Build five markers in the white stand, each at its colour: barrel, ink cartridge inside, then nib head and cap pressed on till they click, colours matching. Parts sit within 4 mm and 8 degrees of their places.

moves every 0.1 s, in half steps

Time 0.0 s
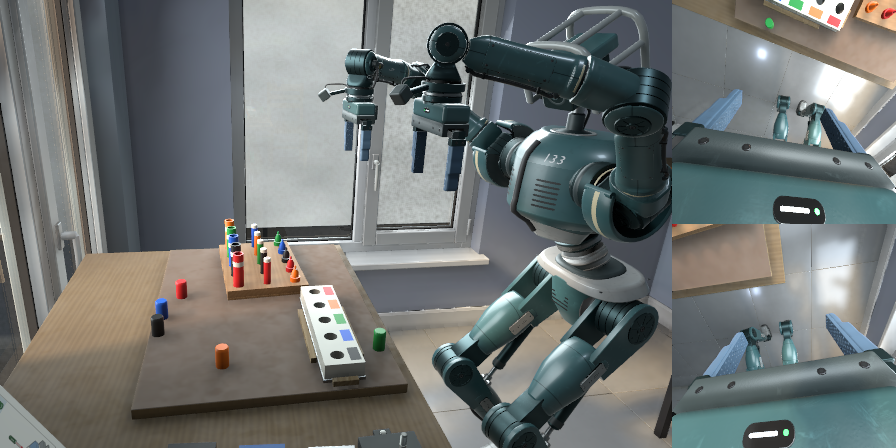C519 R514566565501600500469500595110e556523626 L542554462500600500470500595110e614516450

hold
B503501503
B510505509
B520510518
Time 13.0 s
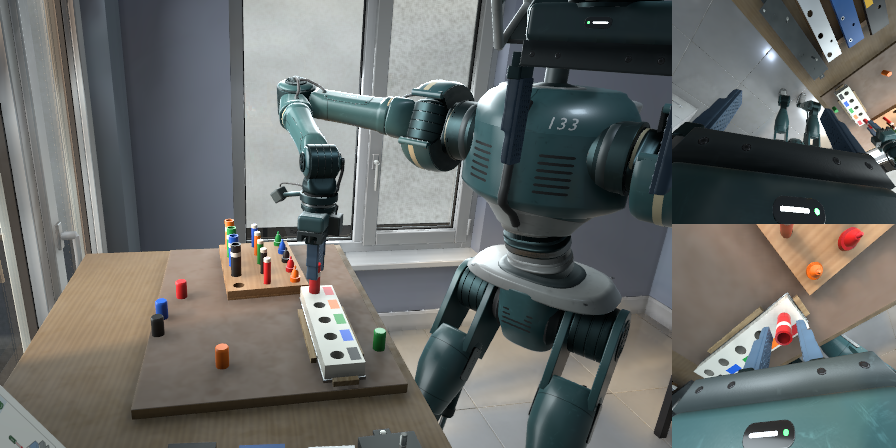C519 R494605474500600500521500598035e477531544 L551524354500600500428500570110e620486378

R499468502
R488452505498498499500
R469442516500494500500
R443452528500488500500
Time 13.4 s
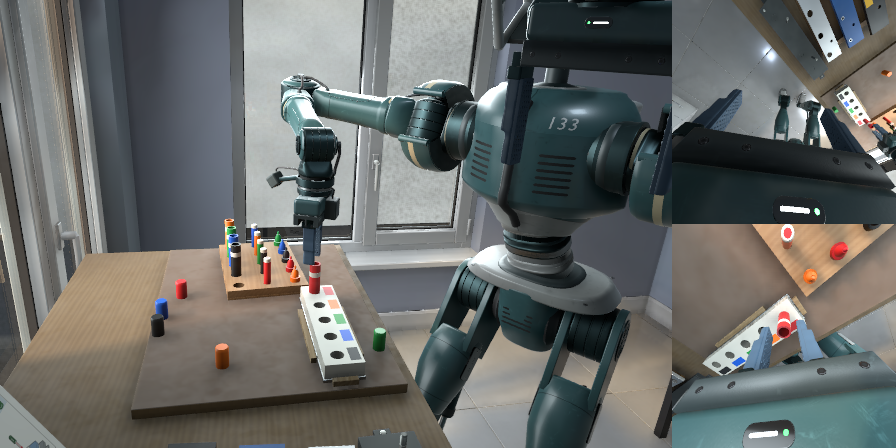C519 R491596475500600500520500598035e479530549 L551524354500600500428500570110e620486378

R421472538500484500500
R410490545500482500500
R409498546503482500500
R409502546502480501500
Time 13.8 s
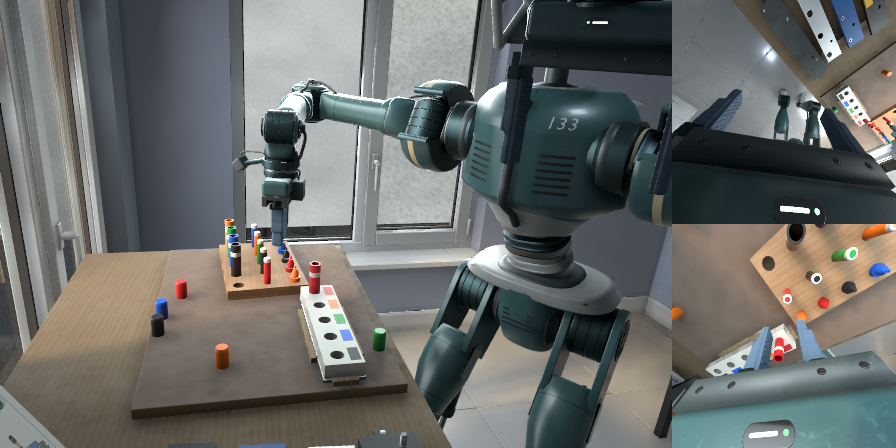C519 R474592484500600500507500600035e485534558 L551523354500600500428500570110e620487378

R407502545502480501500
R414506543502482501500
R426512535502484501500
R448520524502488501500
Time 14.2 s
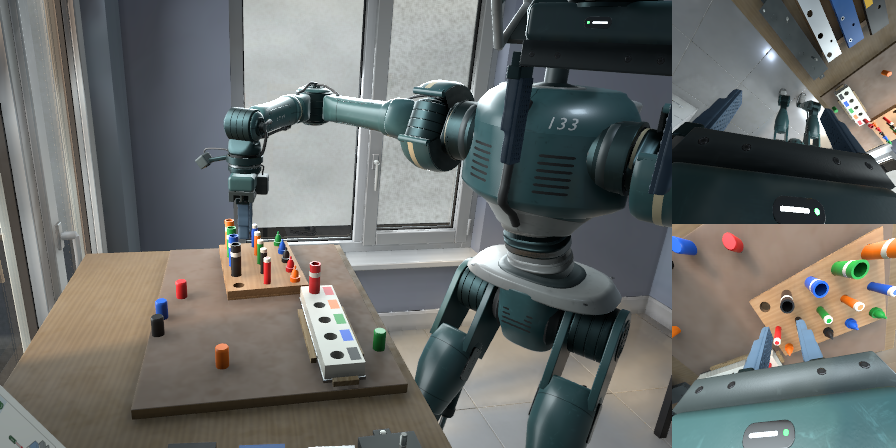C519 R456594492500600500494500600035e486536561 L551524354500600500428500570110e620486378

R473524514502492501500
R491522505
R497516500
hold
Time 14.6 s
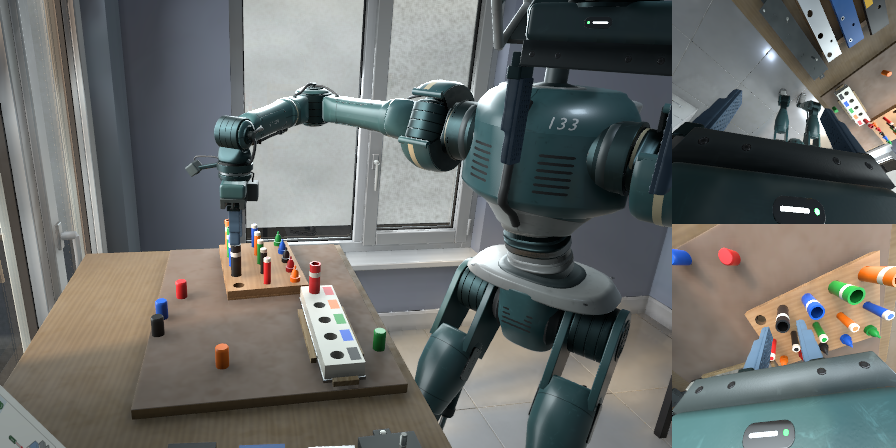C519 R452598494500600500491500600035e486536561 L551524354500600500428500570110e620486378

hold
hold
R500520500e500496497
R498538499e498496493
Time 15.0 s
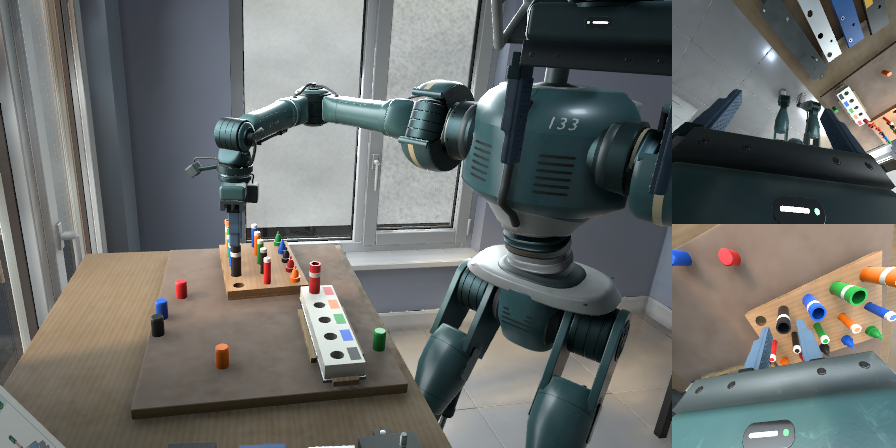C519 R452599494500600500491500600035e486536560 L551523354500600500429500570110e620486378

R498538499e496498492
R500524497e498500496
hold
R500502500
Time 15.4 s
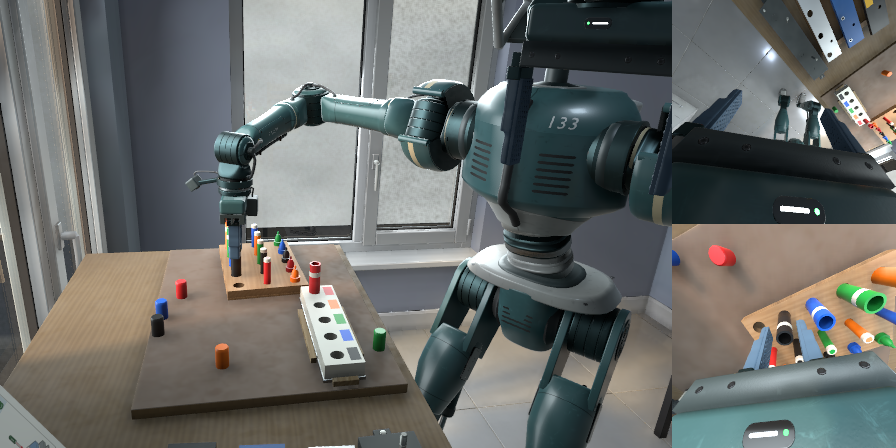C519 R452605493500600500491500600035e485535559 L551524354500600500428500570110e620486378

hold
hold
R500500500
R500500500500500500480
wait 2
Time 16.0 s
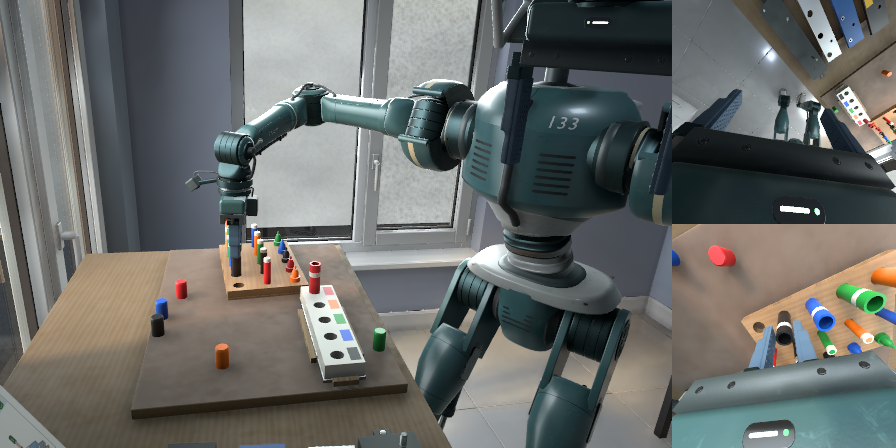C519 R452605493500600500491500600021e485535559 L551524354500600500428500570110e620486378

hold
R500496500
R500478500
R501456498498500499494
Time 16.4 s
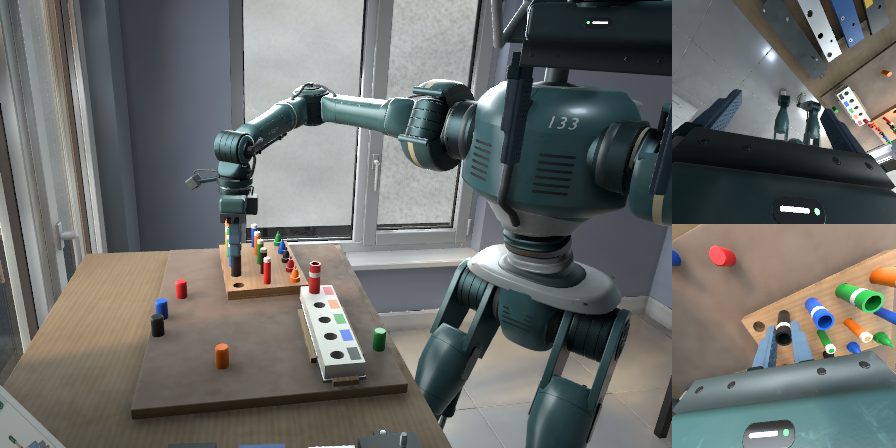C519 R452603494500600500491499600020e485535560 L551524354500600500428500570110e620486378

R506434490
R516424477
R535438451
R552462429
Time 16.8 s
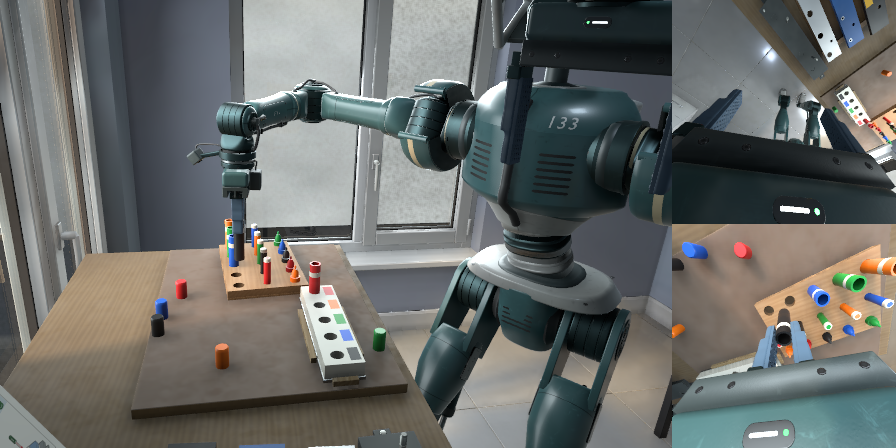C519 R456590489500600500491500600020e485533558 L551523354500600500428500570110e620486378

R561484415500500500500e471466447
R563496412
R565498411
R565500411
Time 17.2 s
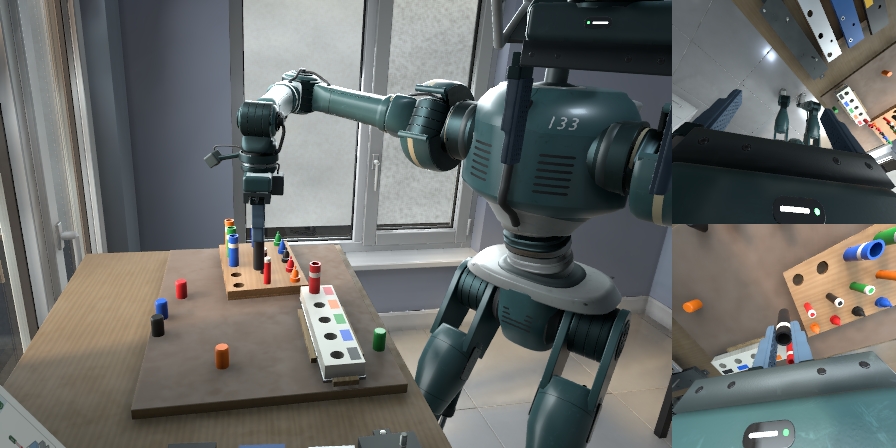C519 R469588471500600501491499600020e478527545 L551524354500600500428500570110e620486378

R565500411
R565500413e481472414
R565500413e487470406
R563498412e493474403
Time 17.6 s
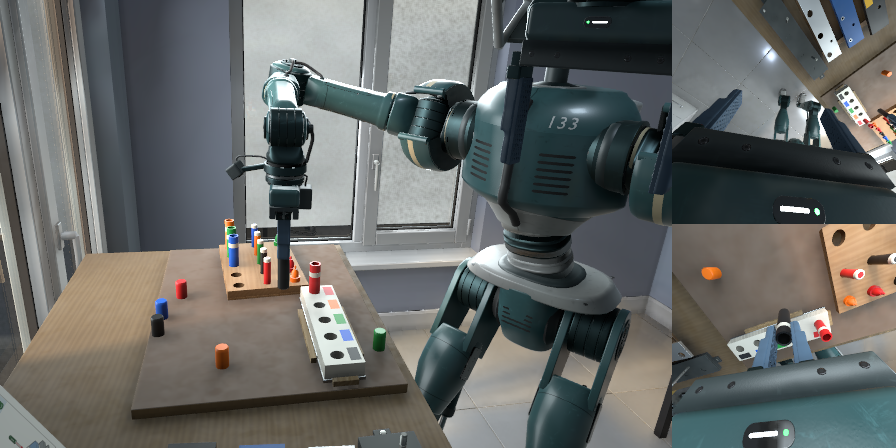C519 R482588453500600501491499600020e474521526 L551523354500600500428500570110e620486378

R565500411e499478402
R563500412
R565500413
R564500415
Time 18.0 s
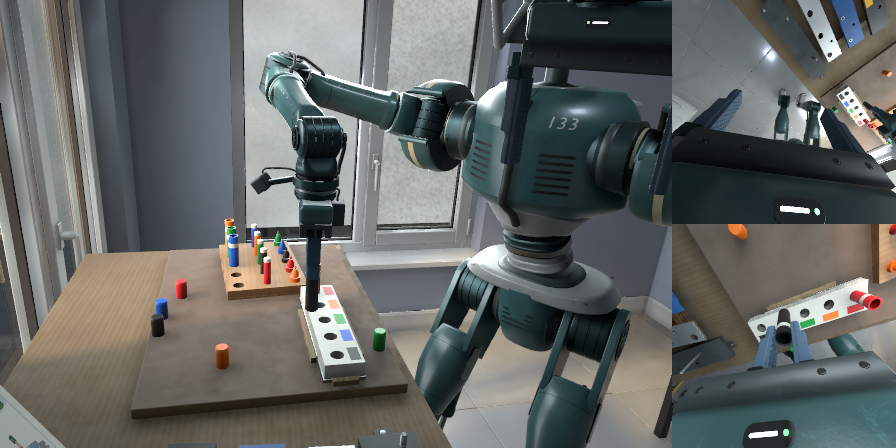C519 R496588434500600501491499600020e475517504 L551524354500600500428500570110e620486378

R556504424
R546512439
R526520462
R511526483
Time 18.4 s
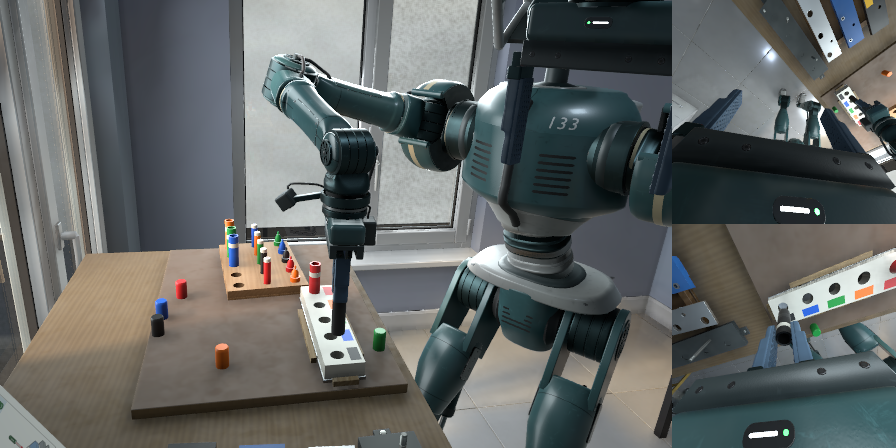C519 R506590421500600501491499600020e478518489 L551524354500600500428500570110e620486378

R502520494
R500512500
hold
hold
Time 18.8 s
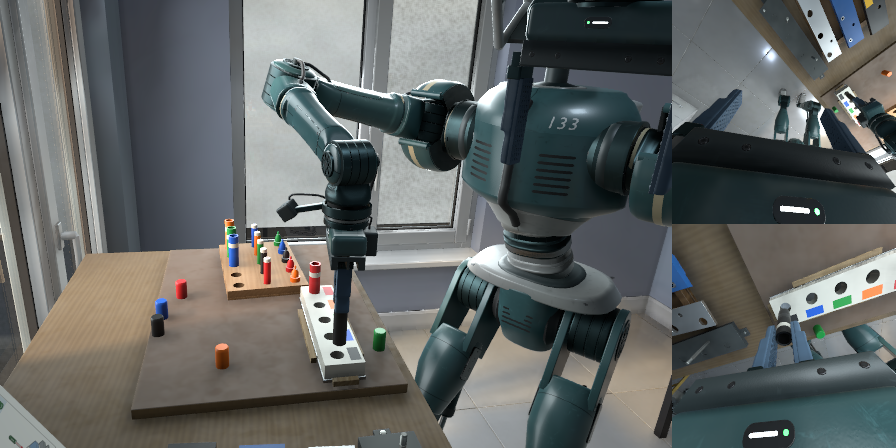C519 R506593421500600500491500600020e478520488 L551524354500600500428500570110e620486378

R500500500
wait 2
R497512503
R496522505e497504503
R496522505e499502502
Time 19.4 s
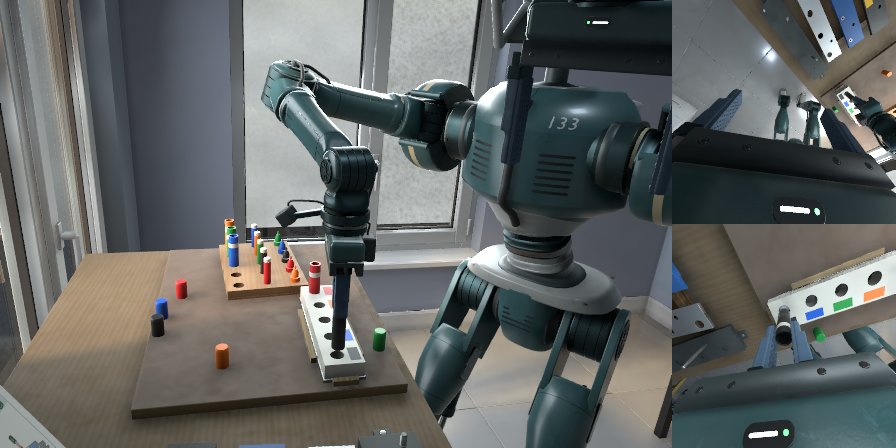C519 R505596421500600501491499600020e478520488 L551523354500600500428500570110e620486378

R499514502
R500516500
R500522500500502500500
R498522499497516500500
